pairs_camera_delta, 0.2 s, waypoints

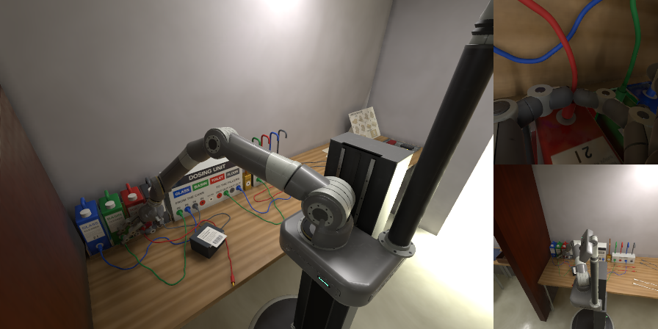R -492 327 1056, -42 86 30, -67 -7 -74, 0, tips 0 -16 160, 30 94 176, 0 7 161, -30 95 176. Base. Camera 841, -1 -88 -48

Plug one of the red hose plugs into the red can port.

position x=-10 y=-16 z=+11 rotation rx=+1.5 ry=-0.6 rz=+1.1 thumb thumb_x=+0 thumb_y=+19 thumb_z=-14 index index_x=+0 index_y=+0 index_z=+0 middle middle_x=+0 middle_y=-27 middle_z=-21 ring ring_x=+0 ring_y=-1 ring_z=+0 | base forward=+0 left=+0 turn_left=+0.0
